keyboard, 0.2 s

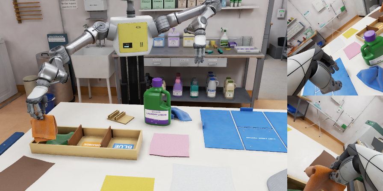R -518 528 1009, -4 99 -13, -28 -14 -95, 0, tips 16 37 135, 27 52 135, 6 54 136, -11 52 131. L 313 384 1417, 0 100 0, 11 0 99, 31, tips 15 -27 134, 25 -74 135, 7 -74 135, -11 -74 131. Base. Camera 746, -1 40 92, 100 4 0

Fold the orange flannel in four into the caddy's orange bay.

R> d2 r1 L> d2 f1 x1 B 20 41 4.2
